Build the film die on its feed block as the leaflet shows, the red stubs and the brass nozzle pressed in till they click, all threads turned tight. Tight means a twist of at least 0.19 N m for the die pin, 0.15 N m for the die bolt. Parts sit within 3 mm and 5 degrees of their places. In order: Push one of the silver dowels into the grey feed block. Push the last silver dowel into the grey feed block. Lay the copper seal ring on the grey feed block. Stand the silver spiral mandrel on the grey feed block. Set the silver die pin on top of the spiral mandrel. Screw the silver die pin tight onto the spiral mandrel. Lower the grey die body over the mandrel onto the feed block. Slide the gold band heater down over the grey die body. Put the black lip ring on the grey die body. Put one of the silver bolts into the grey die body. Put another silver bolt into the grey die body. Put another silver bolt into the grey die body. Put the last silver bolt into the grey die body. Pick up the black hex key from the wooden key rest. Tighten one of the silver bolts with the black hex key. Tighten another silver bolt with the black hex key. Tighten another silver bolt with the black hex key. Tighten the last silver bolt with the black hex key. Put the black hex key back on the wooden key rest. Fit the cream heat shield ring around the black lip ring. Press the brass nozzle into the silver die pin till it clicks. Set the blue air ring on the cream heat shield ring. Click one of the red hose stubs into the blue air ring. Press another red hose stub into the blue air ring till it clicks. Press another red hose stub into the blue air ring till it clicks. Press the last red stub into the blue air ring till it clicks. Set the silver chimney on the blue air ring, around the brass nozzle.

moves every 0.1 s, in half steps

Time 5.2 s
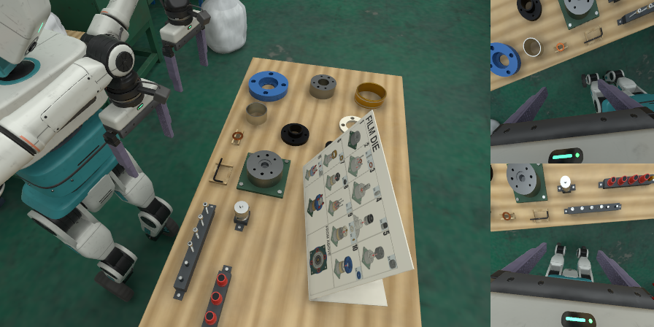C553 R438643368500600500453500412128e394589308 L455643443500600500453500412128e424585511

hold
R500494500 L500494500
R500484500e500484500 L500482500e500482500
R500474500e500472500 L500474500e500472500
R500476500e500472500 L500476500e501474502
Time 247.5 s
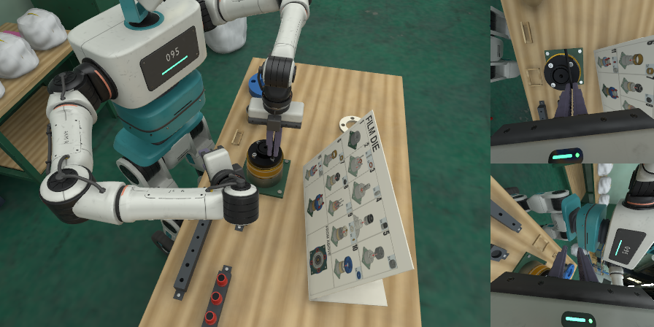C553 R470650369465550579479413546026e418615322 L514668386500600500600500492005e529592460

L501500502500384500500
L500500500500384500500
L500500500500384500500
L501500502500384500500
L501498502502384499500e482472497
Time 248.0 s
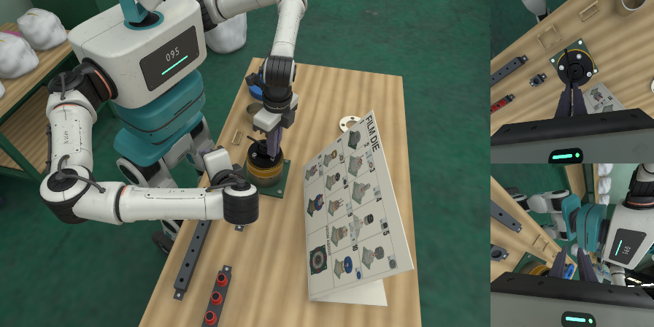C553 R470650369465550579479413546026e418615322 L514668387500600500553500585005e526586460

L498500501502384499500
L499500498500384500500
L500500500500386500500
L501498502500392500500
L500500500500432500500
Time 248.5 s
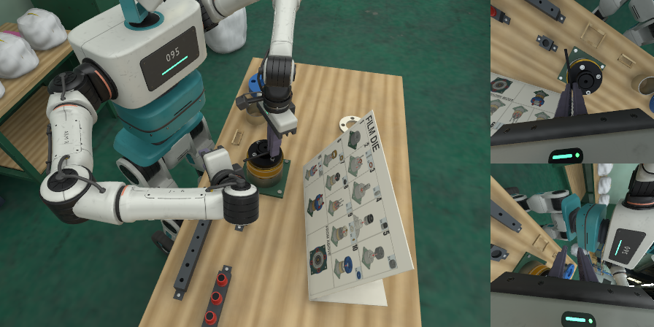C553 R470650369465550579479413546026e418615322 L514668387500600500462500592005e521579458

L498504501500476500500
L500506500
L500508500
L500508500
L500510500
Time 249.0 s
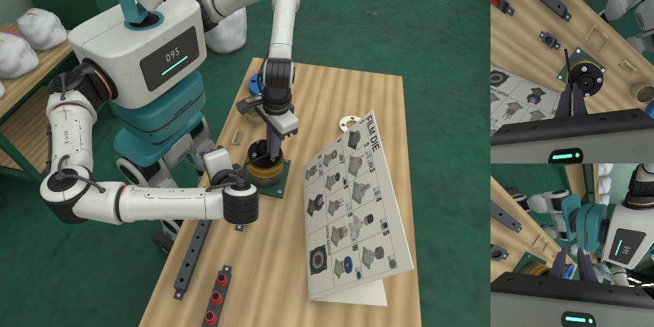C553 R470650369465550579479414546026e418615322 L514669387500600500452500588005e521579458

hold
hold
L500502500500548500500
L500502500500598500500
L500502500500618500500e518524503
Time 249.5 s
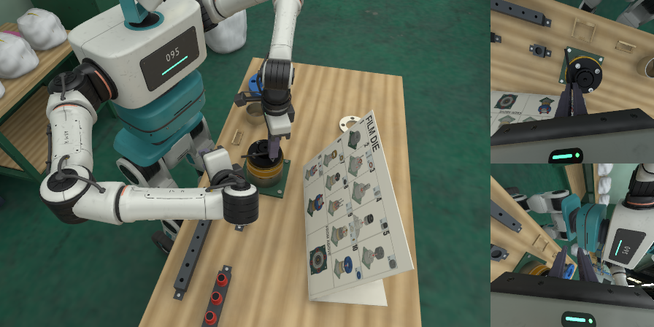C553 R470650369465550579479414546026e418615322 L514670387501600500496500600005e523582458

L500502500500618500500
L499502498501618502500
L501502497501618502500
L499502498499618503500
L499502498498618501500e513520506
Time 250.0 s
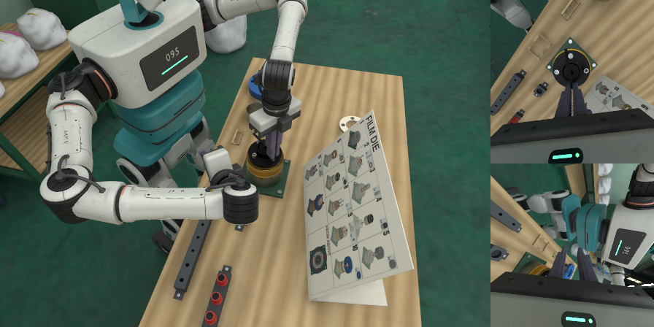C553 R470650369465550579479414546026e418615322 L514670386500600501581499558005e527589459

L499502498498618501500
L499502498500618500500
L499502498501618502500
L499502498499618503500
L499502498499618503500e508516505
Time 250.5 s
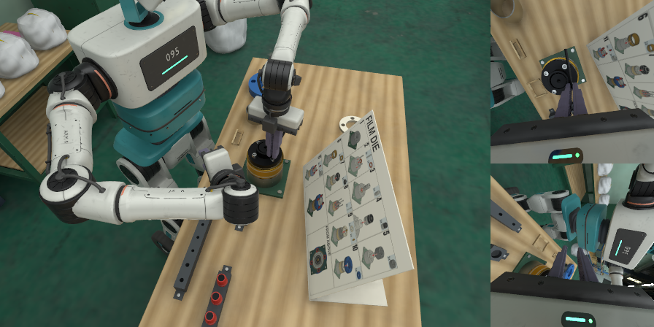C553 R470650369465550579479414546026e418615322 L514670386500600500583500444005e530595459

L499502498500618500500
L497502499500618500500
L497502499500618500500
L497502499499618503500
L497502499501618502500
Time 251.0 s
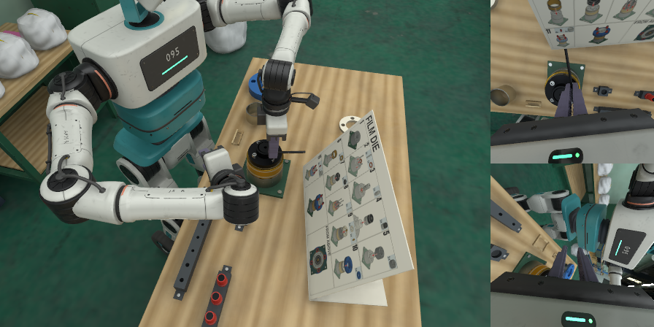C553 R470650369465550579479414546026e418615322 L514670386500600500487500401005e531599460

L497502499500618500500e503510501
L497502499500618500500
L498502501501618502500
L498502501501616502500
L500502500501616502500
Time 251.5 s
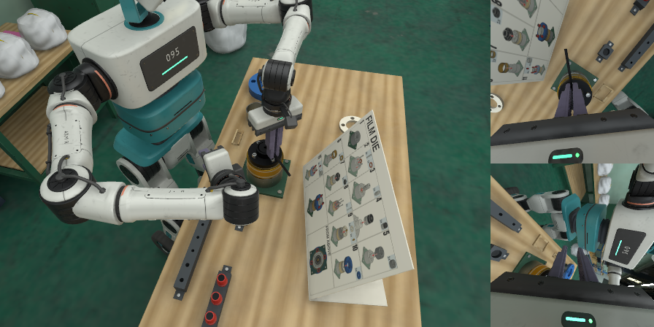C553 R470650369465550579479413546026e418615322 L514670387500600500406500466005e532603459

L500500500500610500500
L500498500500566500500
L498494501500516500500
L498490501500494500500
L500488500500484500500
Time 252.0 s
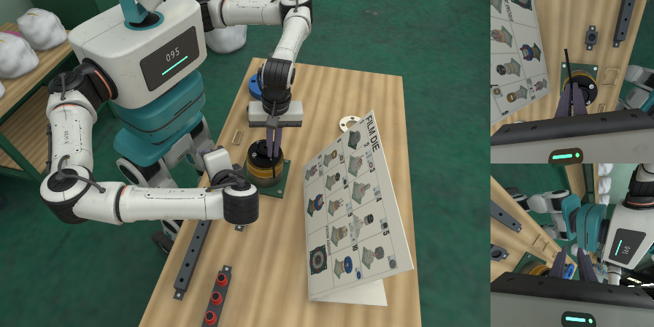C553 R470650369465550579479413546026e418615322 L514668387500600500400500502005e532604459

L500492500500446500500e497488499
L500496500500406500500e497482502
L500500500498388501500
L499500498498384501500
L500500500500384500500
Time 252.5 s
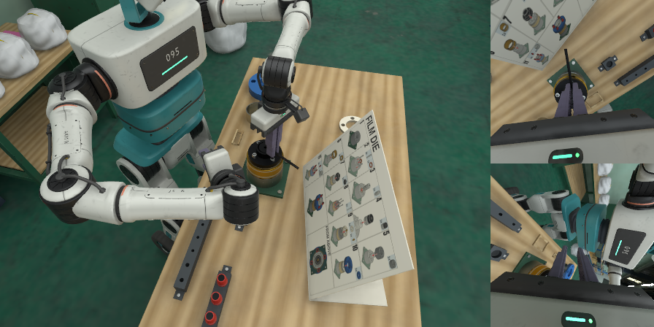C553 R470650369465550579479413546026e418615322 L514668387500600500437500422005e532601460

L499500498500384500500e496482500
L499500498500384500500
L500498500500384500500
L500500500498384501500
L500500500498386501500
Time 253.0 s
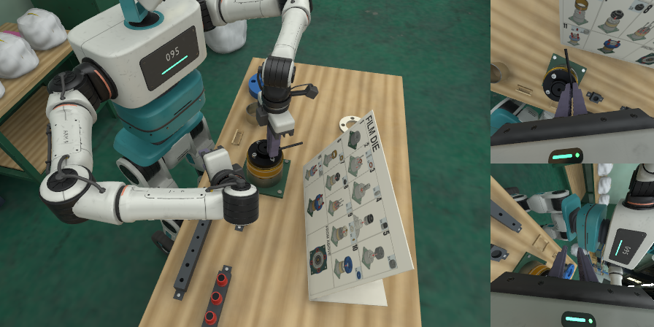C553 R470650369465550579479413546026e418615322 L514668386500600500540500408005e530597460

L502500499500386500500e492480498
L501498497500384500500
L500500500500384500500
L501500502500384500500
L501500502500384500500e490476499
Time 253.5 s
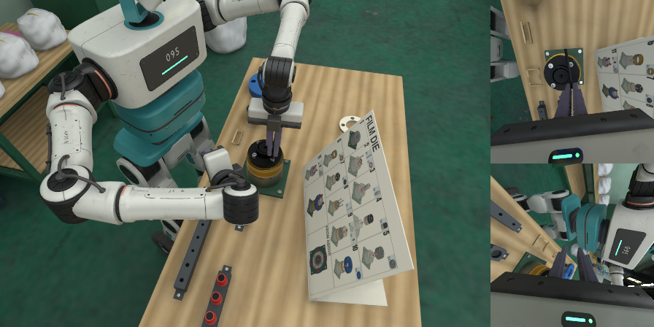C553 R470650369465550579479413546026e418615322 L514668386500600500600500492005e529592460

L500500500500384500500
L500500500500384500500
L500500500500384500500
L500500500500384500500e484474496
L500500500500384500500
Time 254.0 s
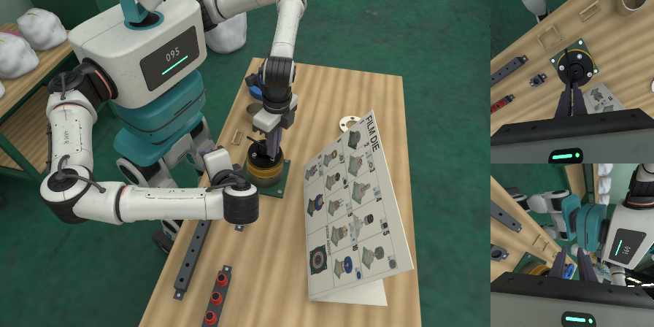C553 R470650369465550579479413546026e418615322 L514668386500600500553500585005e525586459

L501498502500384500500
L501498502502384499500
L500500500502386499500
L500500500500394500500
L500502500498432501500
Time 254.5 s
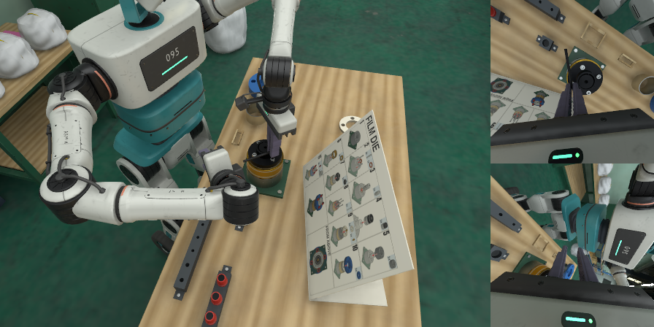C553 R470650369465550579479413546026e418615322 L514668386500600500456500590005e521579458

L498504501
L500506500500496500500
L500506500
L500508500
L500510500
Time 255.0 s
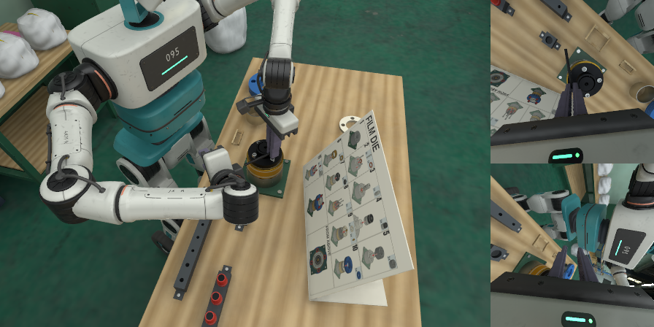C553 R470650369465550579479414546026e418615322 L514670387500600500452500588005e521579458

hold
L500502500
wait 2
L500502500500546500504e504506500
L500502500500594500500
L500502500500610500500
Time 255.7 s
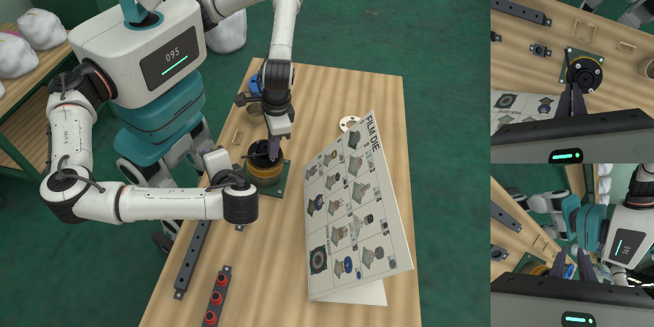C553 R470650369465550579479414546026e418615322 L514670387501600500494500600005e522581458

L499502498501610502500
L499502498501612502500
L499502498498612501500
L499502498498612501500
L499502498500612500500e511518503
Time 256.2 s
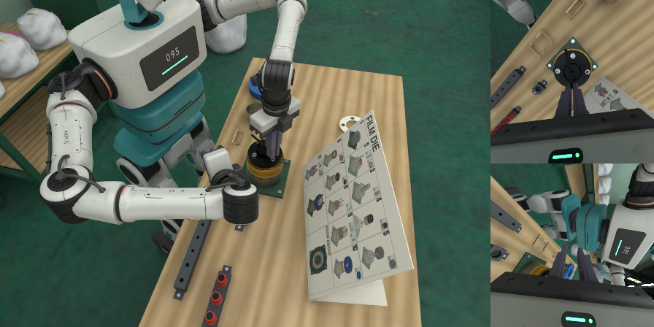C553 R470650369465550579479414546026e418615322 L514670387501600500577499564005e526588459

L499502498500610500500
L499502498499610503500
L499502498499612503500
L499502498500612500500
L499502498500610500500
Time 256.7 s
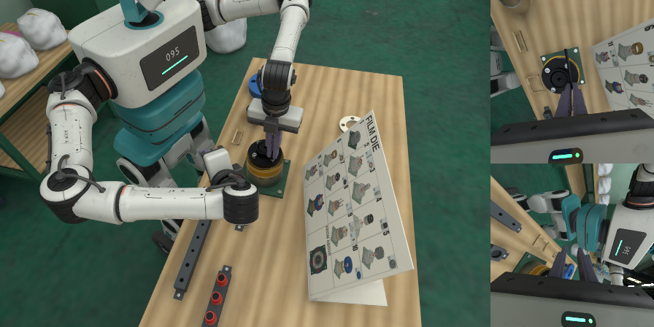C553 R470650369465550579479414546026e418615322 L514670386501600500590499456005e529594459

L499502498499610503500e505514501
L499502498499612503500
L497502499500612500500
L497502499500612500500
L497502499500612500500
